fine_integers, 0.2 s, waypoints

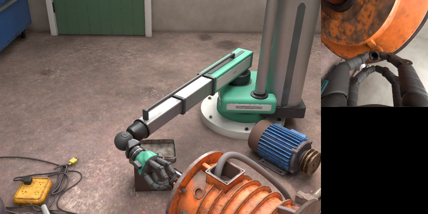R 390 918 288, -71 67 -22, -35 -6 94, 17, tips 19 -16 146, 18 17 145, -18 6 143, -18 -4 143. Camera 349 1907 1184, 6 -86 -51, -100 -6 -1
39015,91784,28759,11647,-19043,-17160,1706,1930,-1569,14616,1842,1737,14537,-1842,626,14344,-1842,-358,14313

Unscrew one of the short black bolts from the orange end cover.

38695,91498,29399,17038,-16874,-19743,240,1858,890,13371,1842,-1649,12769,-1842,-2008,12674,-1842,2138,12668
